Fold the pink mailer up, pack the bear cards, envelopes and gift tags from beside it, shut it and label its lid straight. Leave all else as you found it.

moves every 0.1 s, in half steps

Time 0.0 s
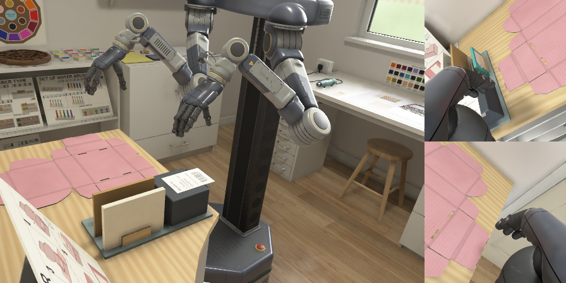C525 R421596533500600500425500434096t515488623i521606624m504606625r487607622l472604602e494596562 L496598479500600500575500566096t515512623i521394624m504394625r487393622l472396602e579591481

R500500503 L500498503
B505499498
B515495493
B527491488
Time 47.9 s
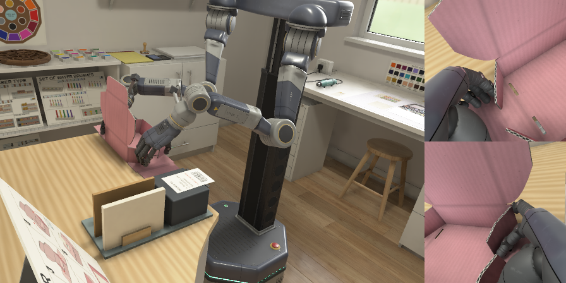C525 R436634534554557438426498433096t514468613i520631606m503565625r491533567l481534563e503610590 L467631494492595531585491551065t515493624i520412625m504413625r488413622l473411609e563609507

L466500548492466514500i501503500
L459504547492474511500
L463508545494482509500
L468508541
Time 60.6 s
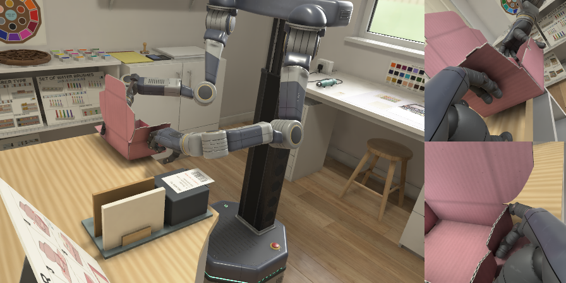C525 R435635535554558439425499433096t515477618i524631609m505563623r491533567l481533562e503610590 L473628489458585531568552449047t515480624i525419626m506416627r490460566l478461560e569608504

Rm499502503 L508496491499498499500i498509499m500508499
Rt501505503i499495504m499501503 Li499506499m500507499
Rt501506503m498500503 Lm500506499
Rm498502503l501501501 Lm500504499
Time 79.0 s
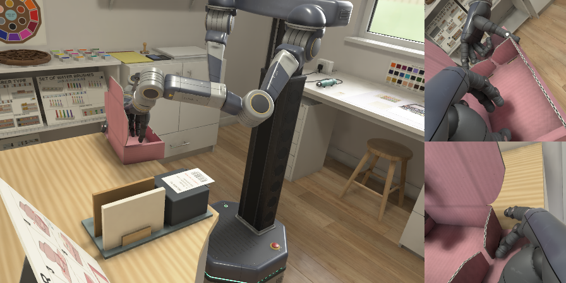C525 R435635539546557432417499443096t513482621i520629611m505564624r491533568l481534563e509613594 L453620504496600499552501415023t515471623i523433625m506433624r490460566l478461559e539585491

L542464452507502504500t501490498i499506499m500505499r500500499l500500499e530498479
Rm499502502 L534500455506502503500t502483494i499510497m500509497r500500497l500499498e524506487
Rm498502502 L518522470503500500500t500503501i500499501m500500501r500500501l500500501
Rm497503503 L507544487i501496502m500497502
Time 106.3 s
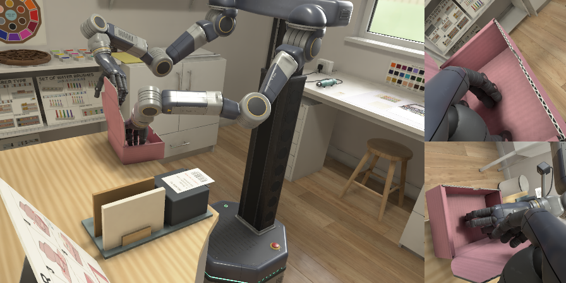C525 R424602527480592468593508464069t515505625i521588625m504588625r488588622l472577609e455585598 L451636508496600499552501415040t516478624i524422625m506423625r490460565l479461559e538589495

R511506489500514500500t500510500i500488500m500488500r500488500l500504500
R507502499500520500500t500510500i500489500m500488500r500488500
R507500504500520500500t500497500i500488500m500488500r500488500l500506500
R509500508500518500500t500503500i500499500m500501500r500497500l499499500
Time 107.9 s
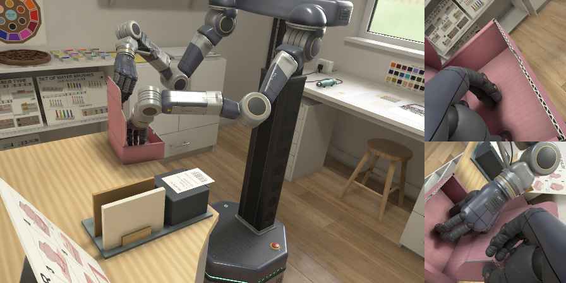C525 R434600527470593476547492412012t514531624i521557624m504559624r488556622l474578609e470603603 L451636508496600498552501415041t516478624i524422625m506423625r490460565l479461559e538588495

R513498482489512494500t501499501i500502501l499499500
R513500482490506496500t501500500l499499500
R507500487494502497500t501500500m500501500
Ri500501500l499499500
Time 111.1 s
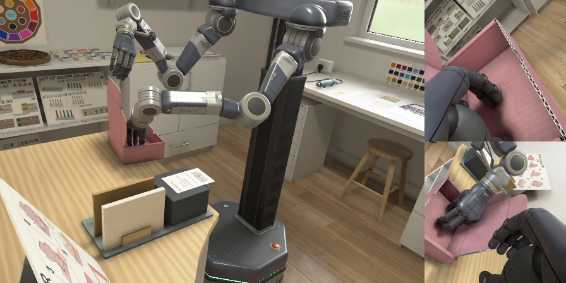C525 R429586546473592472544486411031t515524625i521569625m504570625r488570622l473573609e466601608 L450636508496600499552501415045t516482624i524423626m506422625r490460566l479461560e538589495

hold
hold
Rt500503500m500498500r500498500l500498500 L507506496t498509501i500498500
R501500501t500505500i500496500m500495500r500495500l500495500 L506494497497502503500
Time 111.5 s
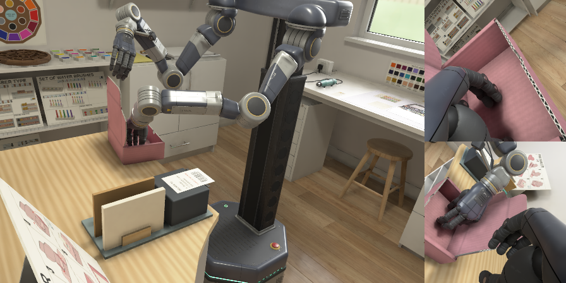C525 R429586546474592472544486411029t515525625i521569625m504569625r488569622l473572609e466601608 L451636508496600498552500415051t514488625i524422626m506422625r490460566l479461560e538589495

R501502521504506496500 L493490501486508520500
R504504547508510491500i500496500e496502524 L477490509473512538500t500498500
R504504558510512490500t500505499i500499500e490500541 L470494513466514548500t501494499i500501500
R502506558508512489500t500501500i500499500e487498550 L469498511466514551500t501494499
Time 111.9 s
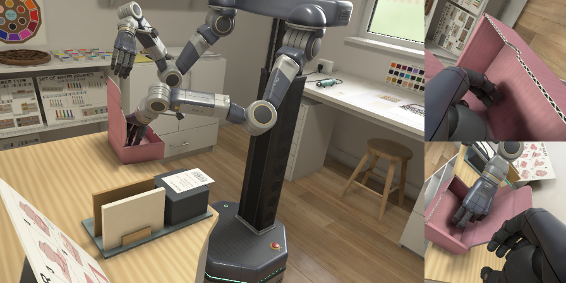C525 R429587555477595480536489407020t515530624i521565625m504565625r488565622l473568609e465602613 L444634508467592480544496410049t514487625i524422626m506422625r490460566l479461560e544594496

R500508557508512489500e487498552 L469500509468514550500
R500510554510512490500e489496554 L466500506469512545500
R500508554510510490500t500499500e490492552 L467500499480504528500
R500506554511510489500e492490554 L467500490494494509500
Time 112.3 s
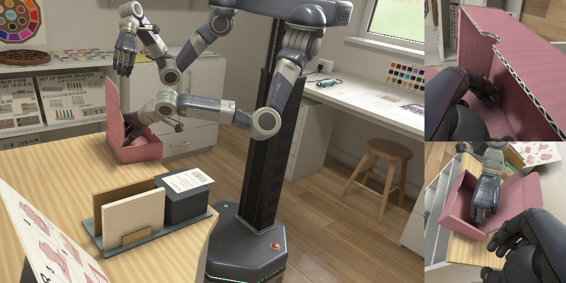C525 R429590568484598488527493404020t515529624i521565625m504565625r488565622l473568609e463601625 L435634508443575467541491409047t515484624i524423626m506422625r490460566l479461560e550600500

R500508554511512489500e493490555 L459498485500488500500
R502508555510512490500e497490557 L455498483500484500500
R502508555508512489500e499488558 L456498485500484503500
R500506551508510489500e499486552 L465496487501486501500
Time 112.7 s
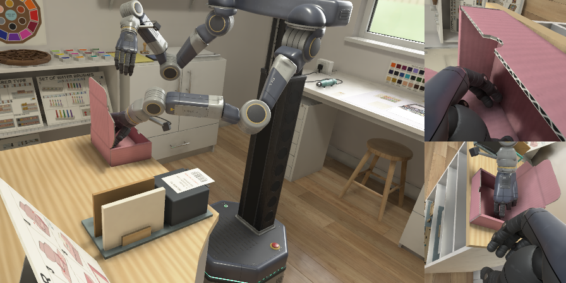C525 R429592581492600497518498402021t515529624i521565625m504565625r488565622l473568609e462599638 L425634504447576461551491414047t515484624i524423626m506422625r490460566l479461560e541595500

R503502531506506494500e497490531 L492478503506490494500
R504500510 L520456517510494490500
L535432524514496486500
L541414524517496486500
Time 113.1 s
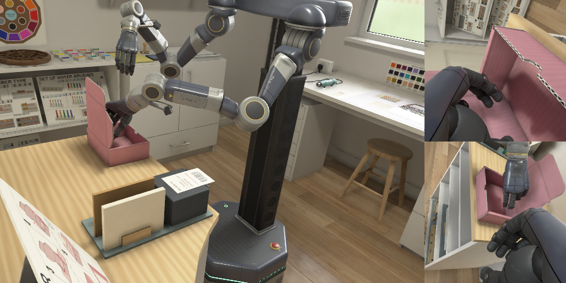C525 R429592583493600498516500401021t515529624i521565625m504565625r488565622l473568609e462598642 L429622508456583465555494416047t515484624i524423626m506422625r490460566l479461560e539592498

L550412513514496486500e506474472
L554422500513496487500
L538454496508498491500
hold
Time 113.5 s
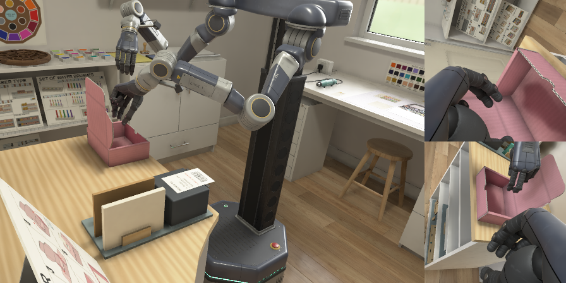C525 R429592583493600498516500401021t515529624i521565625m504565625r488565622l473568609e463598642 L438610509462588471556496417047t515484624i524423626m506422625r490460566l479461560e541589493

L503498500
hold
L503498500
R503498500
L504498499
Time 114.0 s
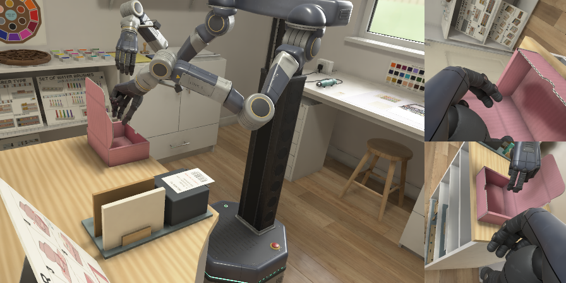C525 R429592583493600498516500401021t515529624i521565625m504565625r488565622l473568609e463598642 L438610509463588471556496417047t515484624i524423626m506422625r490460566l479461560e541588493

R504498501 L504498499
L504498499
R503498500
hold
hold
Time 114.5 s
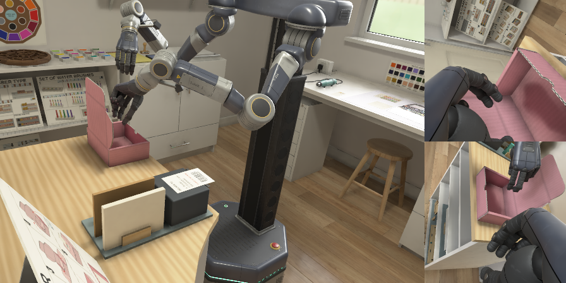C525 R429592583493600498516499401021t515529624i521565625m504565625r488565622l473568609e463598642 L438610508463588471556496417047t515484624i524423626m506422625r490460566l479461560e541588493

Li500498500
Lt500506501i500491501m500496501r500500503l500501501
Lt500516501i499483501m499486502r499499525l501503513
Lt500522500i498477499m498478501r497474550l499491538
Lt500521497i497485498m498478499r497446549l494458546
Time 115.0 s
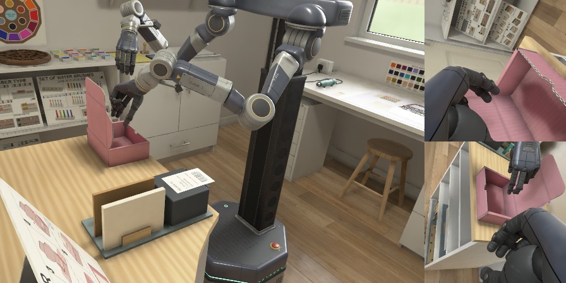C525 R429592583493600498516500401021t515529624i521565625m504565625r488565622l473568609e463598642 L438610508463588471556496417079t515500626i523404627m505408627r489457596l480463579e541588493

Lt500512498i498491498r499438526l491438527
Li499496499r500466505l495451503
Lm500498500r500485498l500478494
Lr500493499l501491496
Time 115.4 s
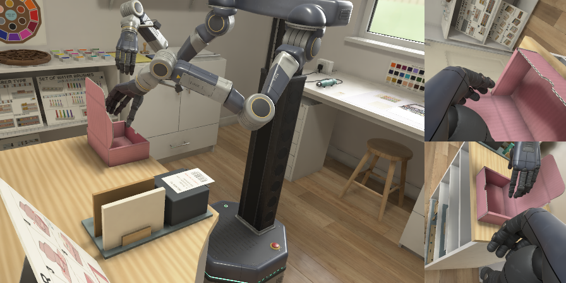C525 R429592583493600498516500401021t515529624i521565625m504565625r488565622l473568609e463598642 L438610508463588471556496417096t515512623i521395624m504394625r487399622l472401605e541588493

L515488482t500488501i500507501m500509500r500506499l500519504
L537468449501500499500t500484501i500512501m500512500r500511500l500505503
L551454426503502500500t500486501i500510500m500511500r500511499l500503502
L555452422t500488500i500507499m500512500r500511500l500505501
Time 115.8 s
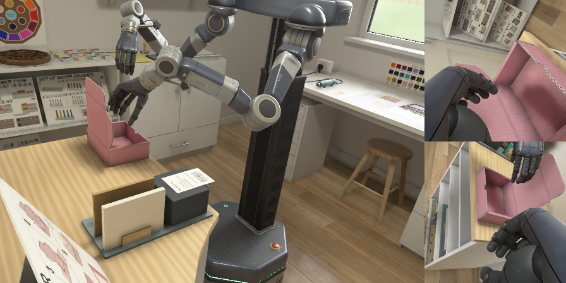C525 R429592583493600498516499401021t515529624i521565625m504565625r488565622l473568609e463598642 L445604499463588472555497417075t515497624i521407626m504405625r487406622l472407608e546587489

L556454421501502499500t500487500i500508499m500512500r500512500l500516502
L555458419t500488500i500511500m500512500r500512500l500512500e530476467
L555468419501500499500t500490500i500511500m500512500r500512500l500505498
L558480416503500497500t500491500i500512500m500512500r500511500l500501499
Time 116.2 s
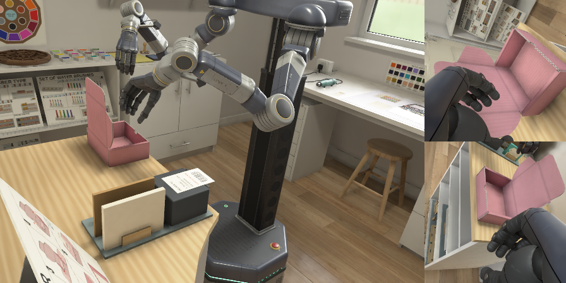C525 R429592583493600498516499401021t515529624i521565625m504565625r488565622l473568609e463598642 L457595481463589473555498416048t515483625i521419626m504421626r487422622l472422609e553584483

L559490415503502497500t500498500i500511500m500505500r500505500l500505500
L559496412t500497500i500506500m500504500r500504500
L559500412501502499500t500498499r500502500
L560500413t501490498i500504499m500505499e528478480
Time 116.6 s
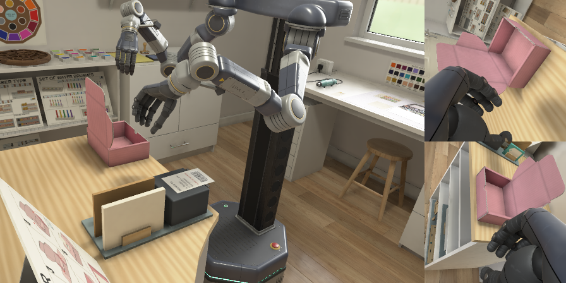C525 R429592583493600498516500401021t515529624i521565625m504565625r488565622l473568609e463598642 L470594461464590475553499415034t515478624i521429626m504428626r488429622l472427609e560581479

L559500415501500499500t500498500i500503500m500501500e527474479
L558500414501500499500t500502501i501500500
L558498414501502499500i500498500
L559498415
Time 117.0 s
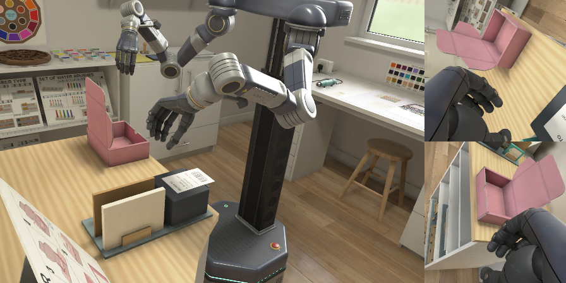C525 R430592583493600498516500401021t515529624i521565625m504565625r488565622l473568609e462598642 L483594442464590477552500415031t515476625i521430625m504430625r488429622l472427609e565575475

L546498436
L523498472500500500500
hold
L500498503
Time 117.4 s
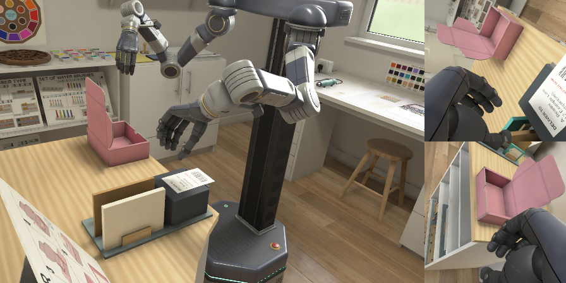C525 R430592583493600498516500401021t515529624i521565625m504565625r488565622l473568609e462598642 L489594433463590478552500415032t515477625i521429625m504430625r488429622l472427609e565571473

hold
hold
hold
hold
L499500504
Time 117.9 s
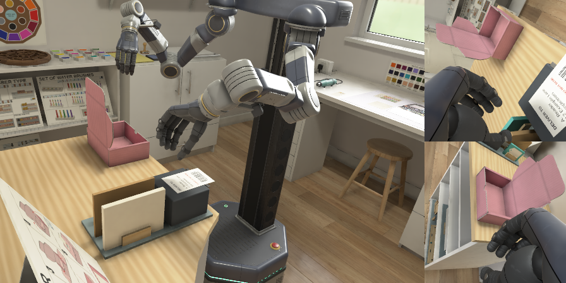C525 R430592583493600498516500401021t515529624i521565625m504565625r488565622l473568609e462598642 L488594433464590478552500415032t515477625i521429625m504430625r488429622l472427609e565571473

hold
hold
hold
B503501500
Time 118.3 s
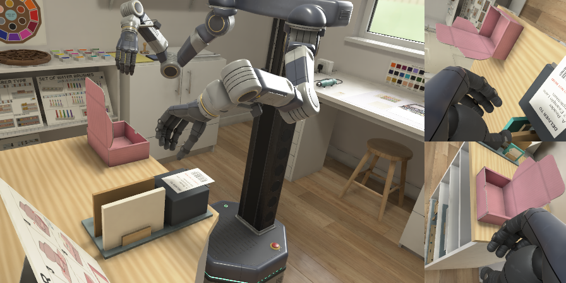C525 R429592583493600498516500401021t515529624i521565625m504565625r488565622l473568609e462598642 L488594433464590478552500415032t515477625i521429625m504430625r488429622l472427609e565571473

B513505500
B525510500
B536514500
L497508492501500499500 B542516500
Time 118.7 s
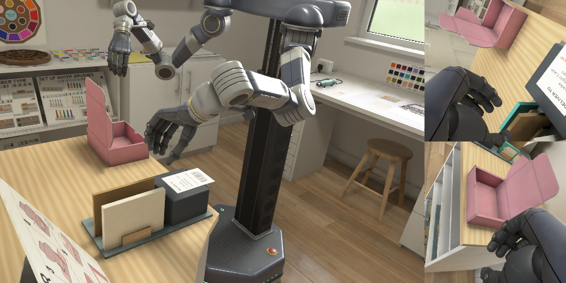C525 R423592572493600498516499401021t515529624i521565625m504565625r488565622l473568609e457598633 L481594422464590477552500415032t515477625i521429625m504430625r488429622l472427609e559571464

B543516500
B539514499
B531511499
B519507500
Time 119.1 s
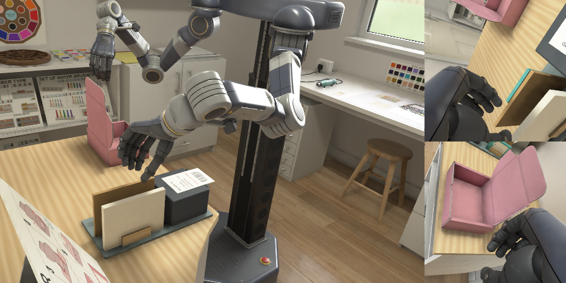C525 R414592557493600499516500401021t515529624i521565625m504565625r488565622l473568609e448598618 L472595407464591478552500415032t515477625i521429625m504430625r488429622l472427609e550571448

L506492508
hold
hold
hold
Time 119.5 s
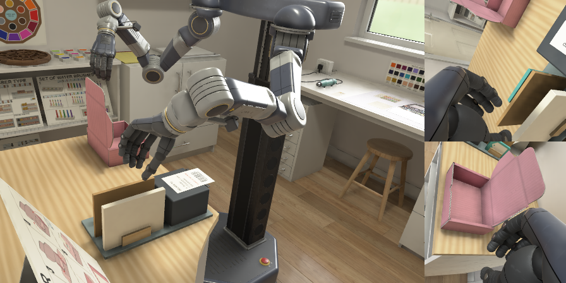C525 R414591558493600498516499401021t515529624i521565625m504565625r488565622l473568609e447598616 L473593408464590478552500415032t515477625i521429625m504430625r488429622l472427609e550571447

hold
hold
hold
hold
